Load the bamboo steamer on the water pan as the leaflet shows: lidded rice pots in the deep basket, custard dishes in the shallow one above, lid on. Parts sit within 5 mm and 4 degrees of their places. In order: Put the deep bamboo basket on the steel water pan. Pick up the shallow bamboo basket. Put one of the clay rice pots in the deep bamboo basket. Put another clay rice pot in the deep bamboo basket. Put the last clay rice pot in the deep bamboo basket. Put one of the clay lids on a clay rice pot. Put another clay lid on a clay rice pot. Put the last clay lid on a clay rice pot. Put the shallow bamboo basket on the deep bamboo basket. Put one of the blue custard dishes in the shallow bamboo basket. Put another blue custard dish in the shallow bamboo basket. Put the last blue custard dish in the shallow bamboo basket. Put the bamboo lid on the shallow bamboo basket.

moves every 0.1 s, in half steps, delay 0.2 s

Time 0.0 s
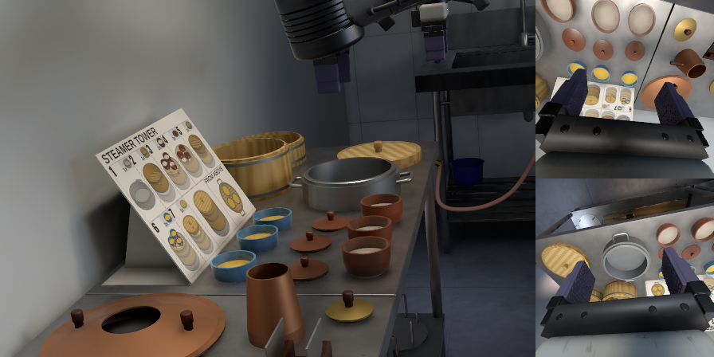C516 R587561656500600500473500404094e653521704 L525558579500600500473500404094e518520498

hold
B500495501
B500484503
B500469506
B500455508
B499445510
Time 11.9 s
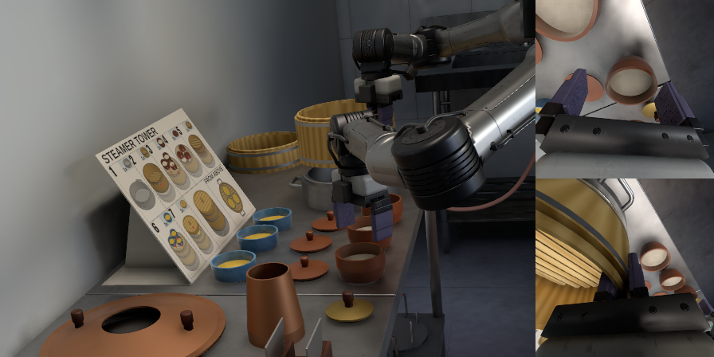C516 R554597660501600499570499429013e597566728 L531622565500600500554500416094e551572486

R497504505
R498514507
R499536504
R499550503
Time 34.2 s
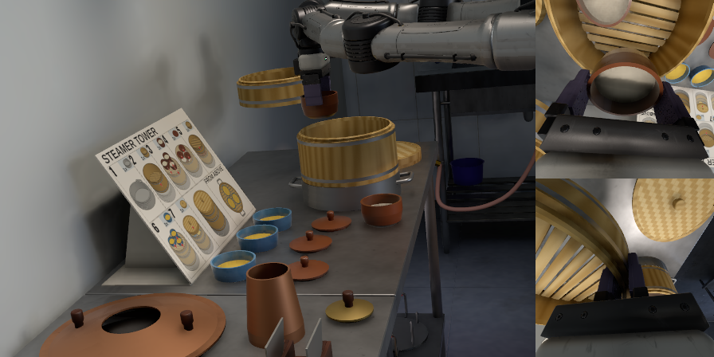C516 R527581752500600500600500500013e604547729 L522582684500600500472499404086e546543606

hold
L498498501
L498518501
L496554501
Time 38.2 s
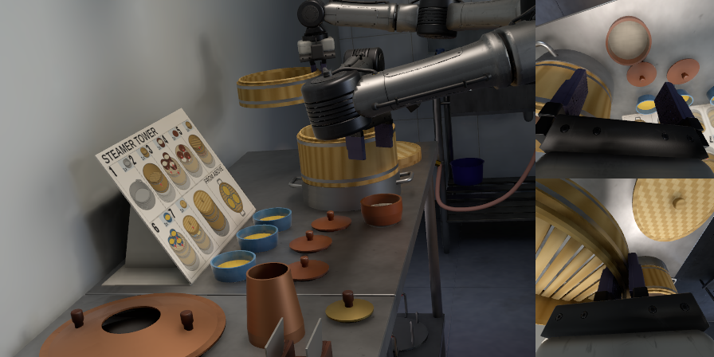C516 R526581752500600500600500500013e604547729 L545609630499600500433499426094e524565550

L503546491
hold
hold
hold
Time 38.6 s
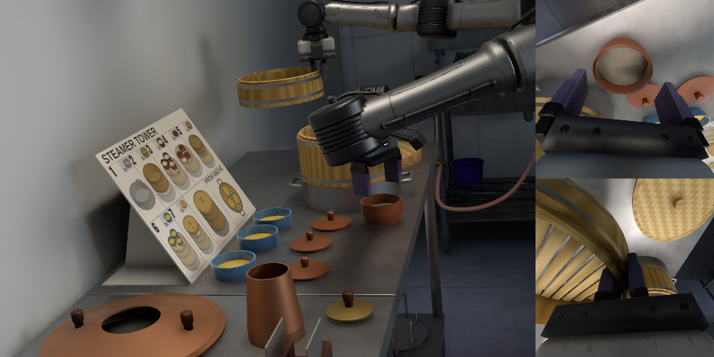C516 R526581752500600500600500500013e604547729 L546623627499600500428500430094e526571548

L503508503
L504518505
L503534503
L501544502
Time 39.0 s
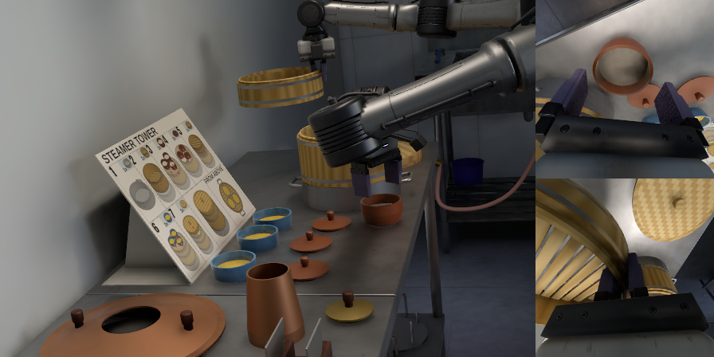C516 R526581752500600500600500500013e604547729 L546624627500600500428500430094e526572548

L500540500
L498528501
L498514501
hold
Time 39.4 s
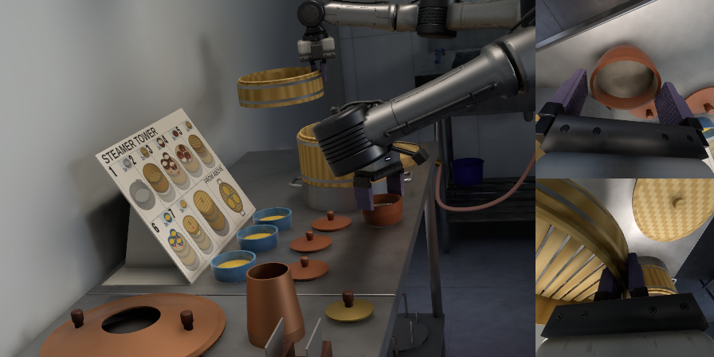C516 R526581752500600500600500500013e604547729 L546632627500600500428500430094e527576549

hold
L500500500500500500481
hold
hold
hold
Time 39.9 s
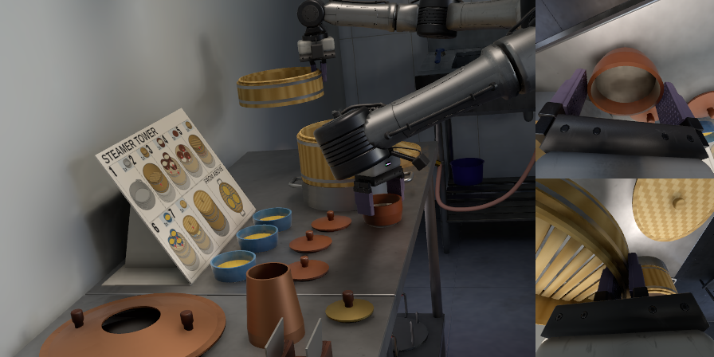C516 R526581752500600500600500500013e604547729 L546633627500600500428500430094e528577549

hold
hold
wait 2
L498476501500502500500e494480502
L499450503500504500500
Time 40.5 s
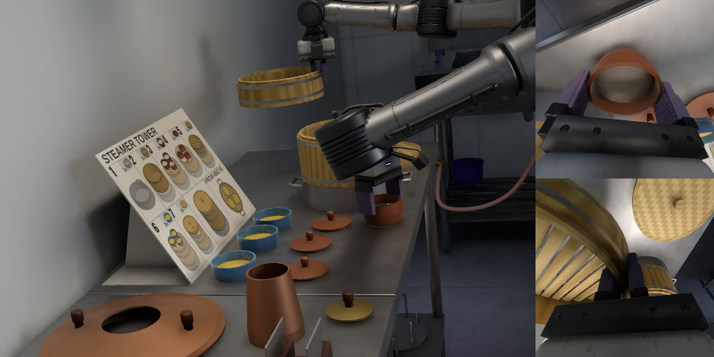C516 R526581752500600500600500500013e604547729 L546633627500600500428500430086e528577549

L497422509500510500500
L496406514500516500500
L496394520500522500500
L495396523500522500500
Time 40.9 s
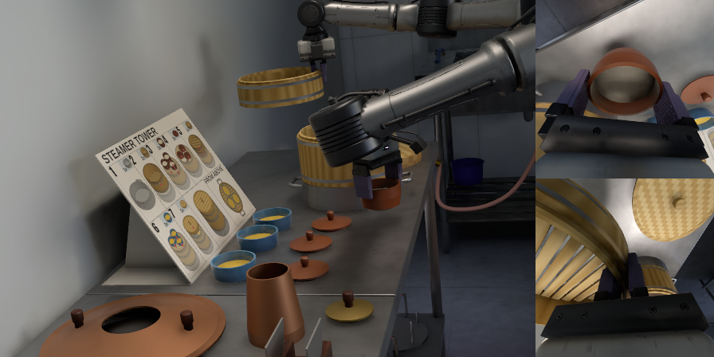C516 R526581752500600500600500500013e604547729 L546619629500600500424500435086e525568550

L495396523500522500500
L495398523500520500500e493438523
L493400530500522500500e495432531
L490408541500524500500
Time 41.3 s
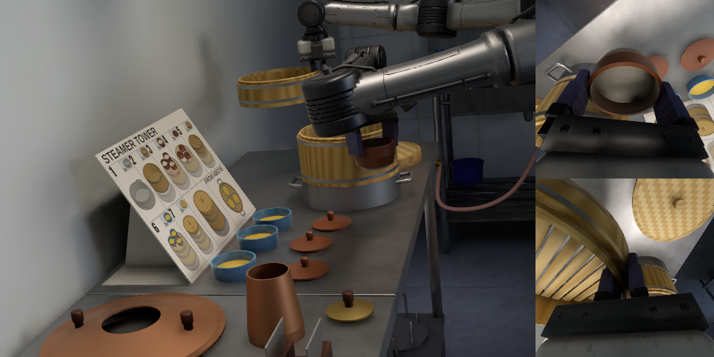C516 R526581752500600500600500500013e604547729 L545597633500600500414500448086e523556555

L488432565500524500500
L482460586500522500500
L480486599500522500500
L478496600501522502500
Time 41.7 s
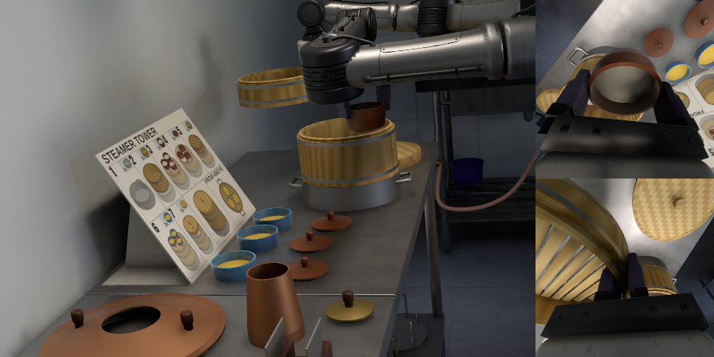C516 R526581752500600500600500500013e604547729 L543583646500600499407500464086e525547567

L481500588501516502500
L484500573503510501500
L489500544
hold
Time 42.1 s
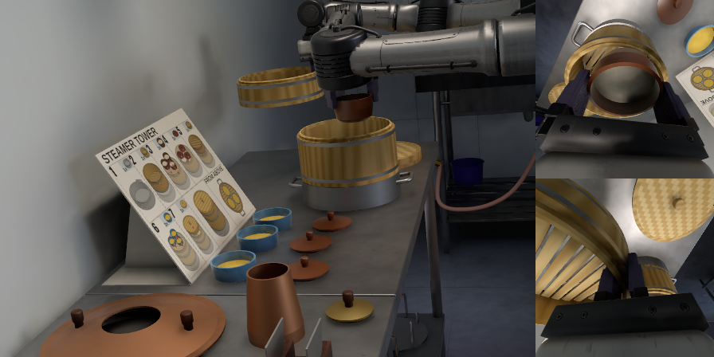C516 R526581752500600500600500500013e604547729 L539582664500600500403500476086e531545584

hold
hold
hold
hold
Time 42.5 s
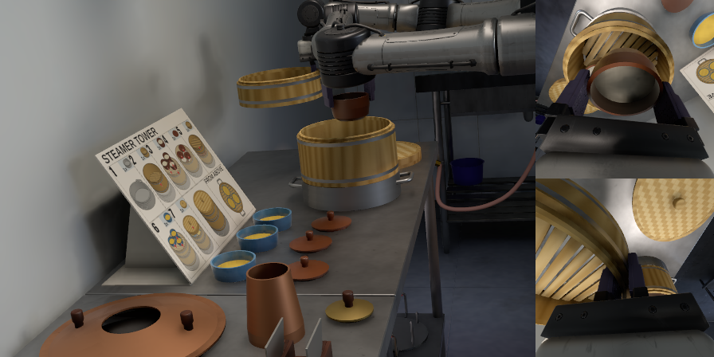C516 R526581752500600500600500500013e604547729 L538582666500600500403500476086e532545585

L499536503
L499576503
L501600502e503552497
L500598500e504548499
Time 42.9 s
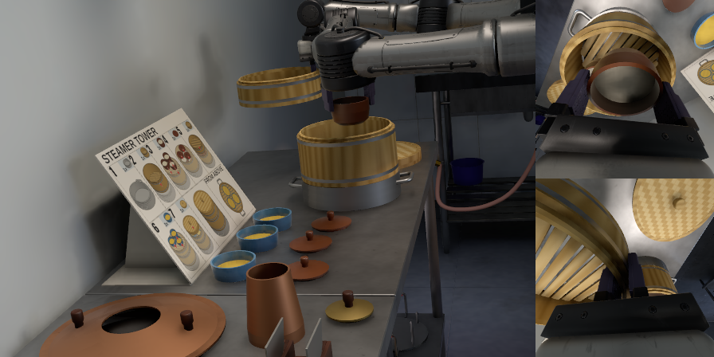C516 R526581752500600500600500500013e604547729 L538590667500600500403500476086e532550585

L498588501e506546498
L498576501e506540500
L500550500500500500500
L500534500500500500510
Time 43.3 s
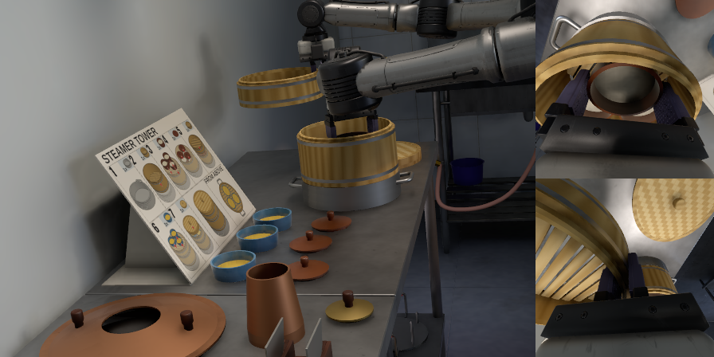C516 R526581752500600500600500500013e604547729 L538609667500600500403500476086e533559585

L500516500
hold
hold
hold
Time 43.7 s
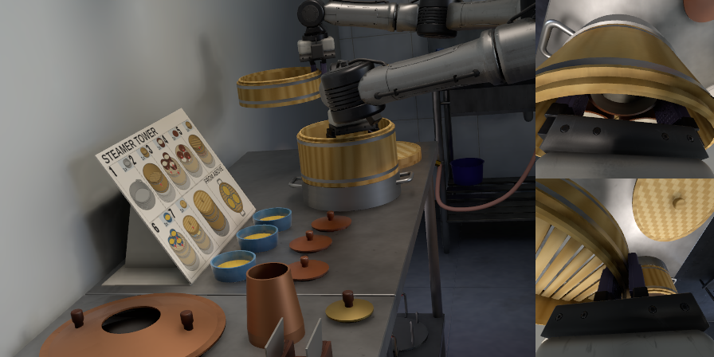C516 R526581752500600500600500500013e604547729 L538614666500600500403500476089e534562585

hold
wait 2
L499466503500500500460
L498430501500500500460
L497404497500500500460
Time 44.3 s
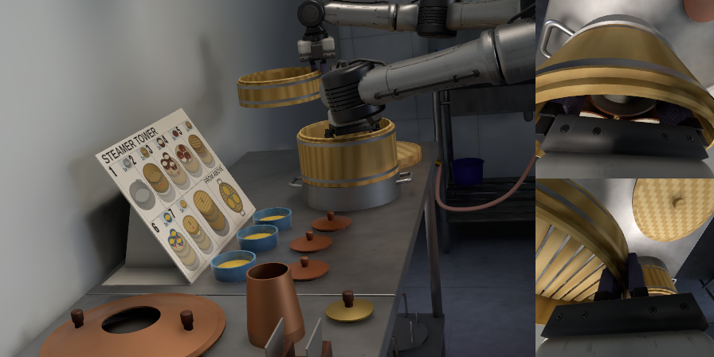C516 R527581752500600500600500500013e604547729 L538612666500600500403500476094e533561585

L494400489500498500460
L486418465500494500460e479450467
L476448434498488501460e470466440
L464476411498484501500
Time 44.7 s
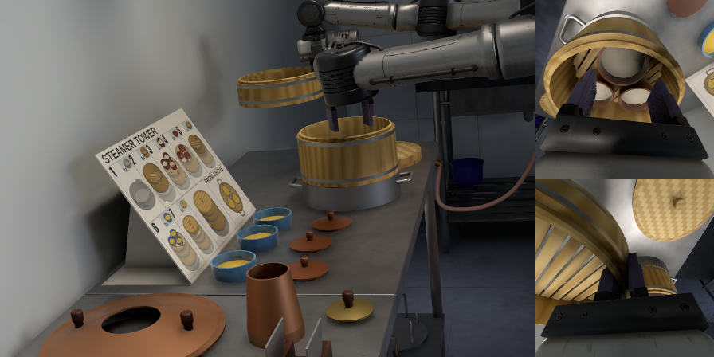C516 R526581752500600500600500500013e604547729 L537592663500600501403500474063e530551582

L460494399500484500500
L460506397499484498500
L460514397499484498500
L463526401499484498500
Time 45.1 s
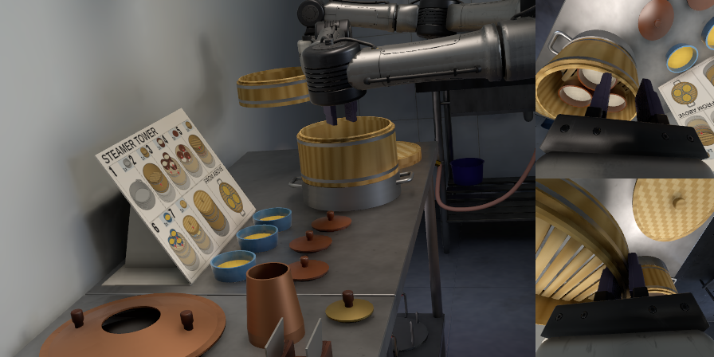C516 R526581752500600500600500500013e604548729 L529590643499600500407499463032e524550562

L464536403500484500500e493516403
L463546407500486500500e500520403
L464550409500486500500e505520406
L464556409498484501500
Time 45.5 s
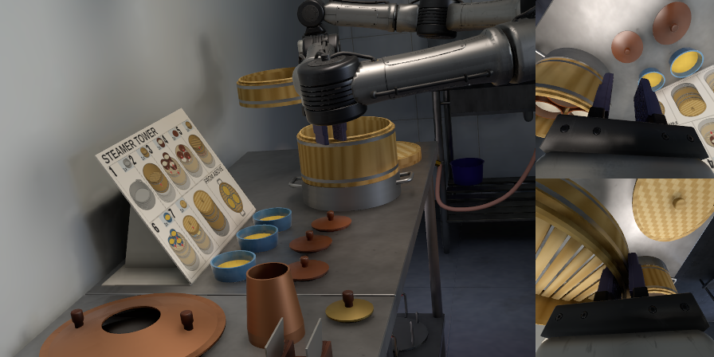C516 R526581752500600500600500500013e604547729 L522596623499600501412500453032e522554541

L464552409498484501500
L464552411500484500500
L466552410500484500500
L465552408500486500500
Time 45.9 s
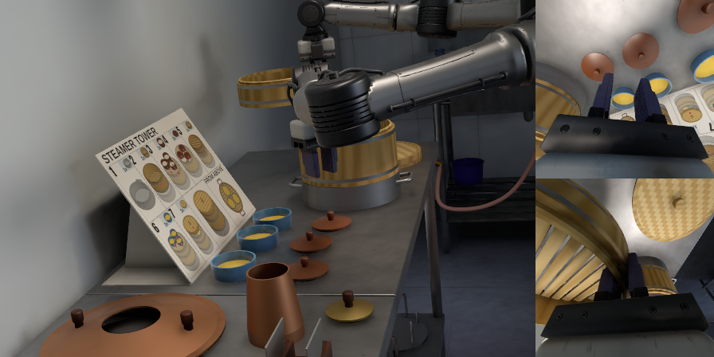C516 R526581752500600500600500500013e604547729 L514608603499600500418500443032e525559522

L464554409500486500500
L464552411500484500500e528510432
L465550413500484500500e528506438
L470546422500490500500e525502448
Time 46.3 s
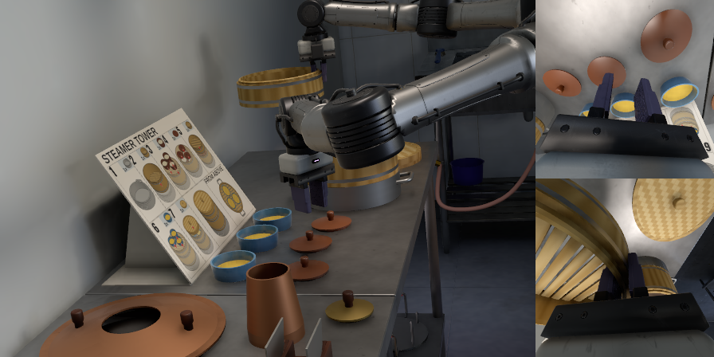C516 R526581752500600500600500500013e604547729 L507619584500600500425500434032e531562506

L474538435500494500500e521508461
L486522463e513504477
L494506489
hold
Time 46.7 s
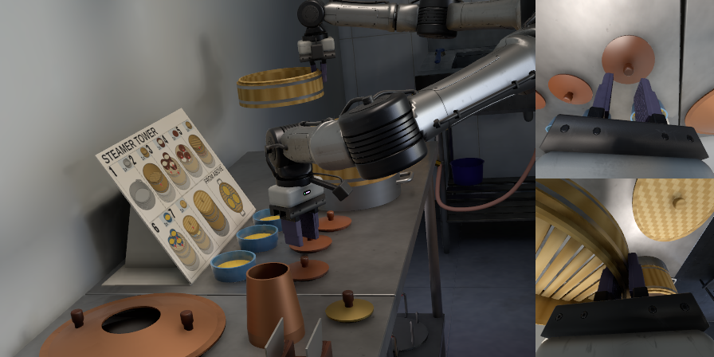C516 R526581752500600500600500500013e604547729 L502627570500600500428500430032e535563498

hold
L501526502
L501552502
L503554501
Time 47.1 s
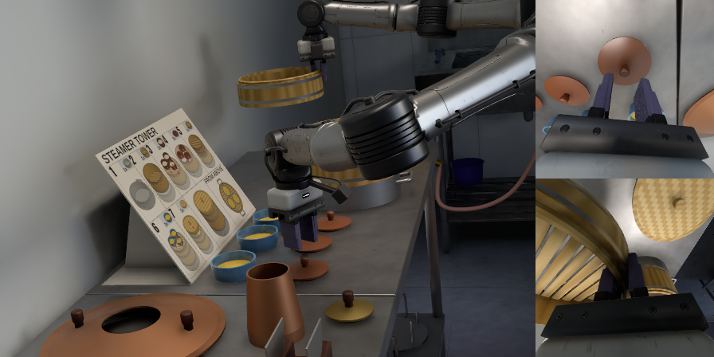C516 R526581752500600500600500500013e604547729 L502628571499600500428500430032e535564498

L501534502
L500516500
hold
hold
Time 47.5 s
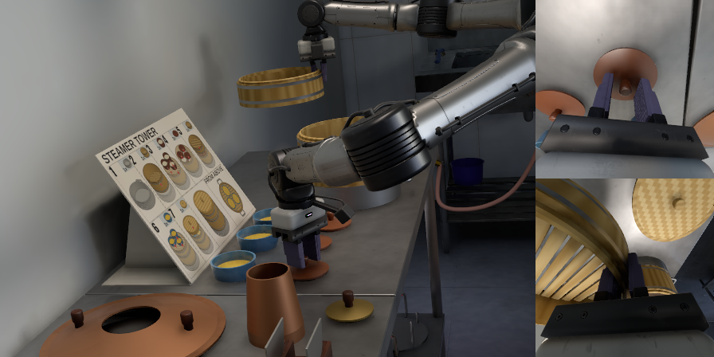C516 R526581752500600500600500500013e604547729 L502637571500600500428500430032e536568499

L500500500500500500468
hold
hold
hold
hold
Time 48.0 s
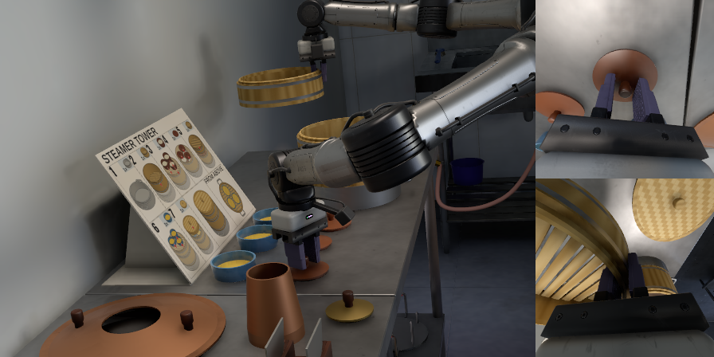C516 R526581752500600500600500500013e604547729 L502637570500600500428500430018e536568499

hold
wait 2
L500474506
L502448514
L509424533
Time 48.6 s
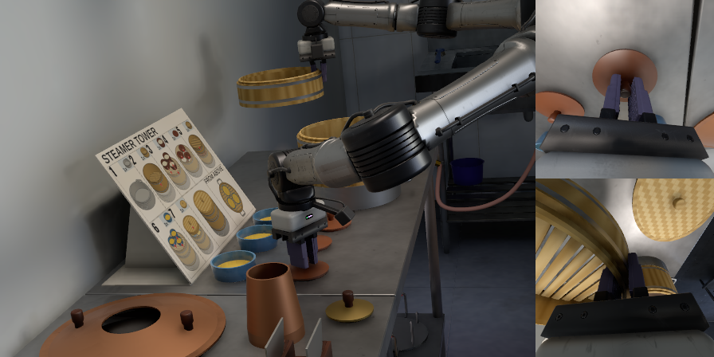C516 R526581752500600500600500500013e604547729 L502637570500600500428500430015e535567499

L519418553
L526422573e473474545
L530432585e469476559
L532440591
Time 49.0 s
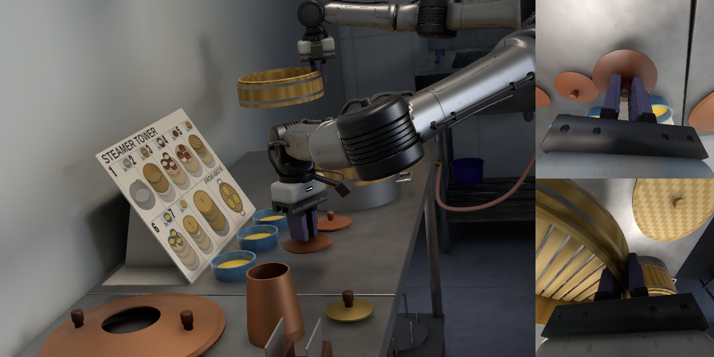C516 R526581752500600500600500500013e604547729 L505621579499600500428500430015e532562504

L533444592
L533448592
L533446594
L533444594
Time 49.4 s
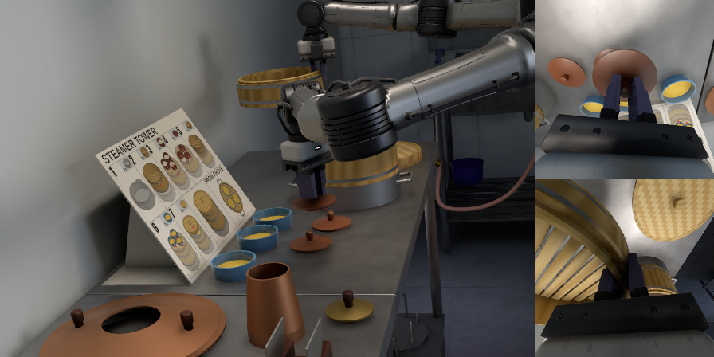C516 R526581752500600500600500500013e604547729 L512609598500600500428500430015e526559519

L533446592e484472592
L533446592
L535446594
L534450596
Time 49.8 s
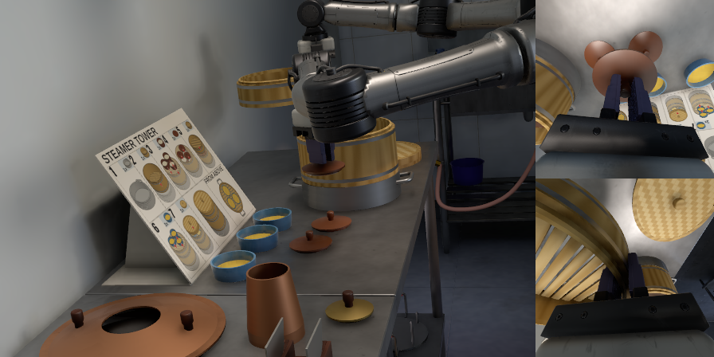C516 R526581752500600500600500500013e604547729 L519597617500600500428500430015e522554538

L535458598
L536470602
L538484603e519484603
L538494603e526488605
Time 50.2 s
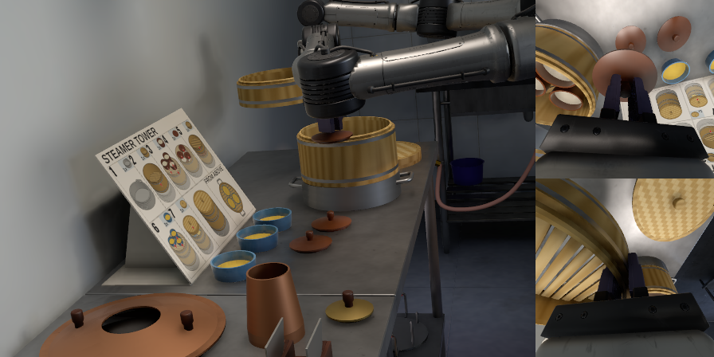C516 R526581752500600500600500500013e604547729 L526587638500600500428500430015e523550559

L539498605e533492601
L539500605e541496604
L537500606e548494600
L537502606e557494601
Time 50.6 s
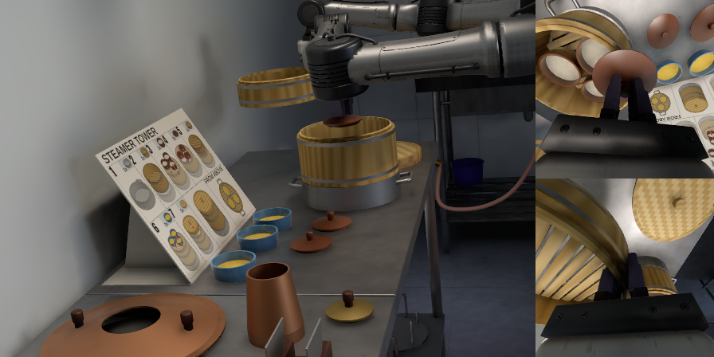C516 R526581752500600500600500500013e604547729 L534586660500600500428500430015e530548582

L536500604e564490599
L533500592
L527500575
L514500544
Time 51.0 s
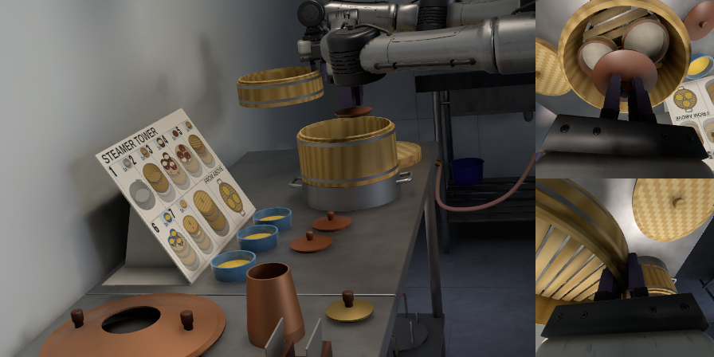C516 R526581752500600500600500500013e604547729 L542586682500600500428500430015e543546602

L503500516
hold
hold
L496536501
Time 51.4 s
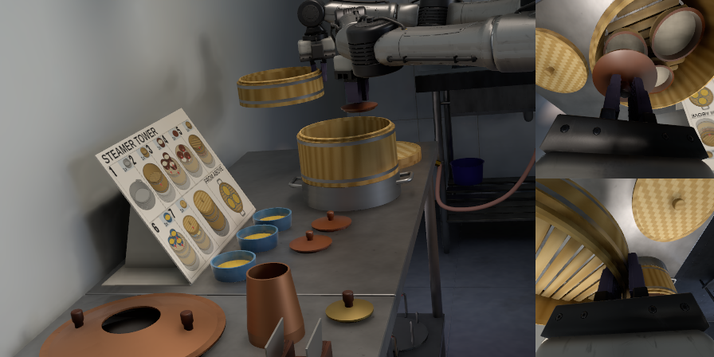C516 R526581752500600500600500500013e604547729 L545586690500600500428500430015e548546608

L496572501
L498584501
L497572499
L498552501
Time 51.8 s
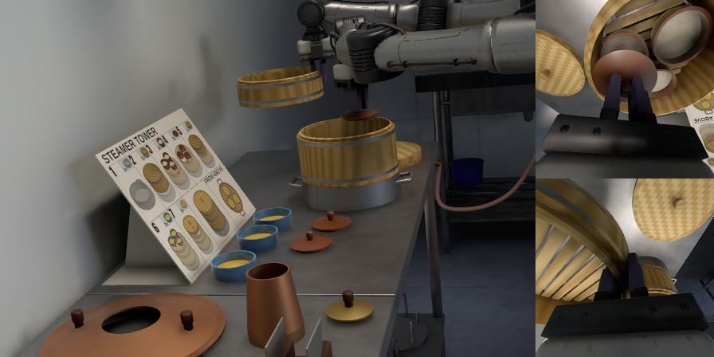C516 R526581752500600500600500500013e604547729 L545596690500600500428500430015e548553608

L498536501500500500515e503512501
L499516503
hold
L500500500
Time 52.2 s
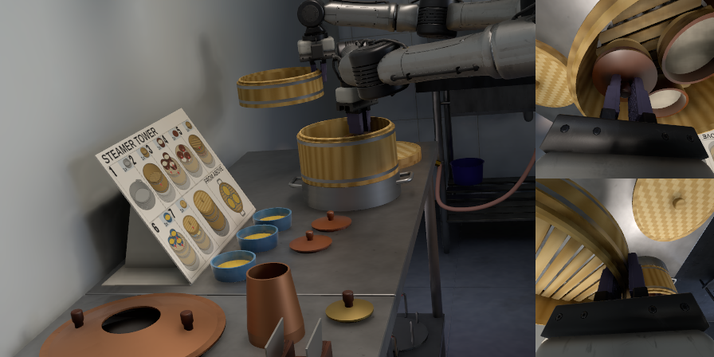C516 R526581752500600500600500500013e604547729 L544606689500600500428500430015e549556608

hold
hold
hold
hold
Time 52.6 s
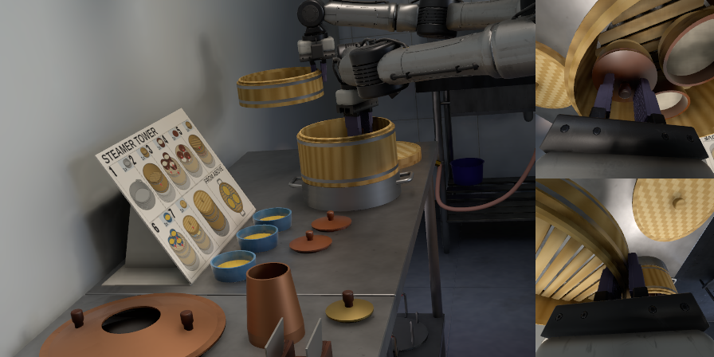C516 R526581752500600500600500500013e604547729 L544606689500600500428500430030e549556608

L500466500
L497432497
L489418480500498500503
L480428460500496500500
L467454431500494500500
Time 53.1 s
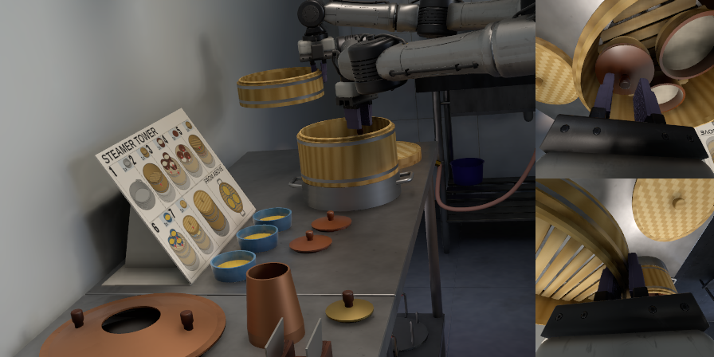C516 R526581752500600500600500500013e604547729 L544597689500600500428500430030e546551606

L458482411498492501500e436490416
L454500399498492501500
L454504399499492498500
L453506397499492498500
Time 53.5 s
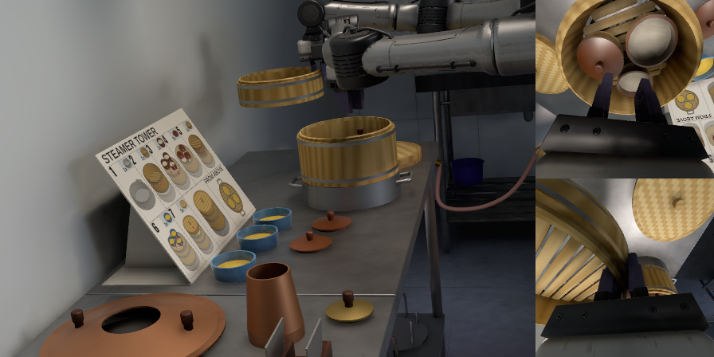C516 R526581752500600500600500500013e604547729 L537589674499600500432499427033e534548590

L453508397499492498500
L452510400500494500500
L453516402500492500500e474508401
L457532407497492499500e481510410
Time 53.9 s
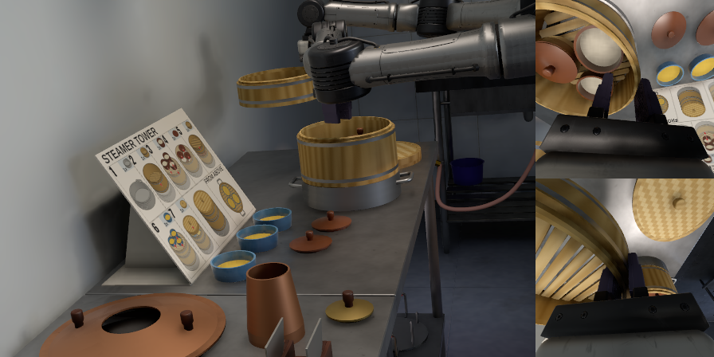C516 R526581752500600500600500500013e604547729 L528590652499600501436500423033e525551568

L460550412497492499500
L463564420500492500500
L464570423500492500500
L465574427500494500500
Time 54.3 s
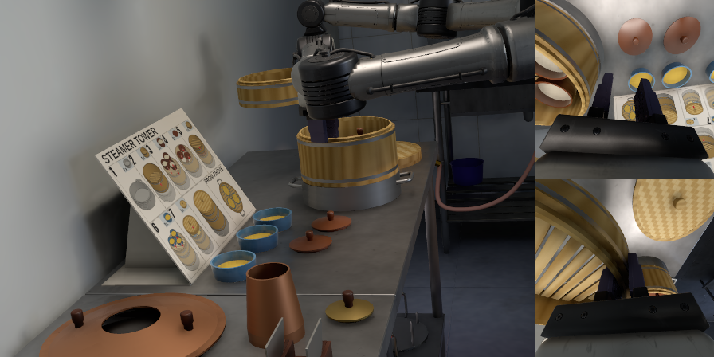C516 R526581752500600500600500500013e604547729 L519598633500600500440500420033e522556549

L465576427500494500500
L465574427500492500500
L466574429500492500500
L470564436e511520450
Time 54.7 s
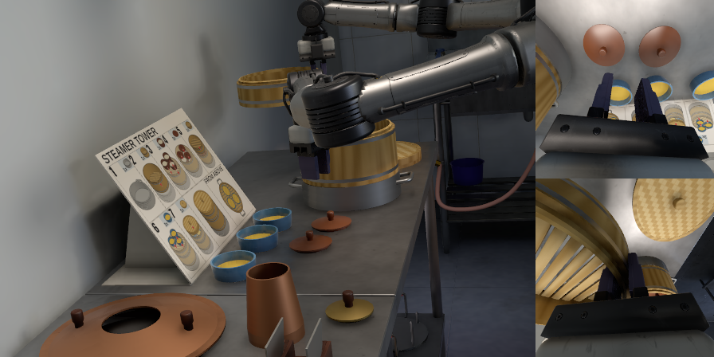C516 R526581752500600500600500500013e604547729 L512614617500600500444500417033e524564535

L477552449500498500500
L484530470500498500500
hold
hold
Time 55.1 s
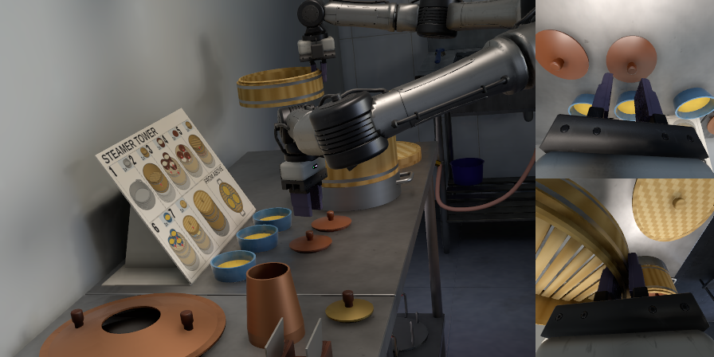C516 R526581752500600500600500500013e604547729 L506627605500600500447500415033e526567526

hold
hold
L503526501
L503552501
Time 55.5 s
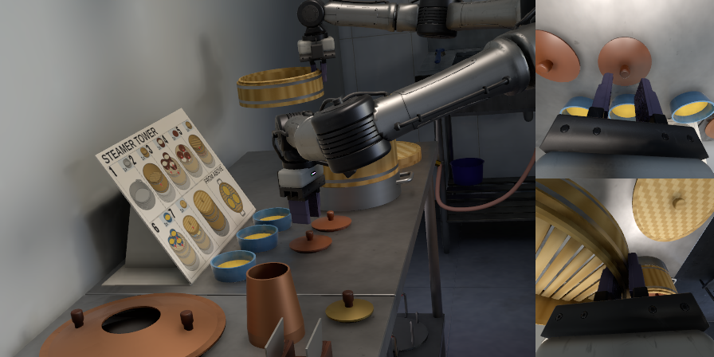C516 R526581752500600500600500500013e604547729 L506627604500600500447500415033e526567526

L503554501
L500534500
L500516500
L498504501
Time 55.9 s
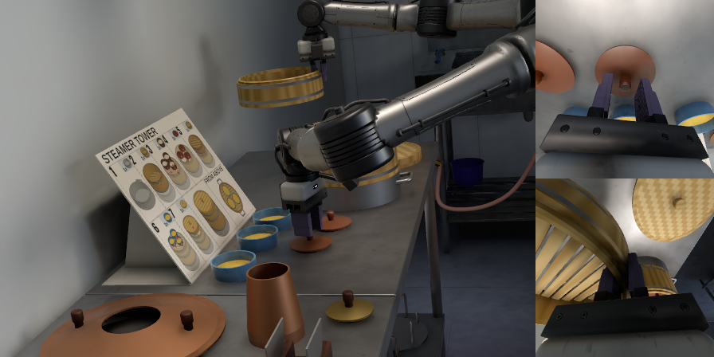C516 R527581752500600500600500500013e604547729 L506636604500600500447500415033e527572527

hold
L500500500500500500467
hold
hold
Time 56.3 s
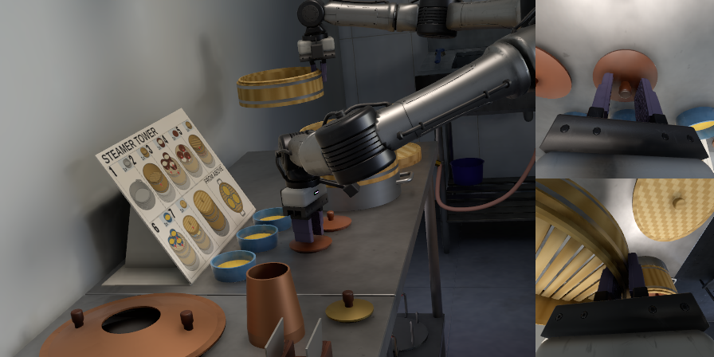C516 R526581752500600500600500500013e604547729 L506637604500600500447500415033e527573527

hold
hold
hold
hold
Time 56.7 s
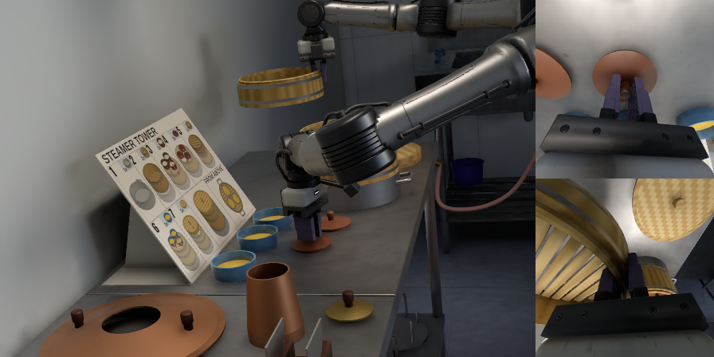C516 R526581752500600500600500500013e604547729 L506637604500600500447500415015e527573527

hold
L499474504
L501446508
L502418518e487458506
L504408530
L508404550
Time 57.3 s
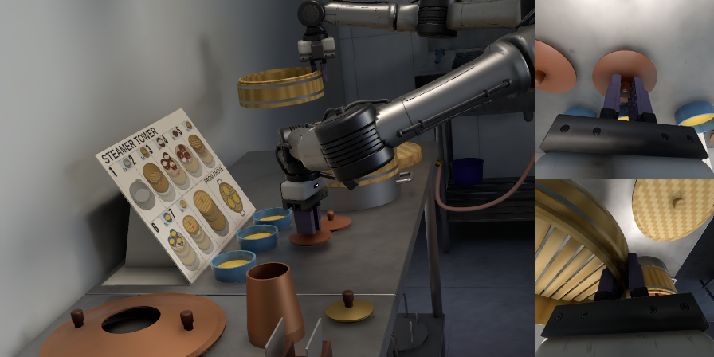C516 R526581752500600500600500500013e604547729 L507630605500600500447500415015e526568527

L514412567
L514418575
L515422577
L515422577
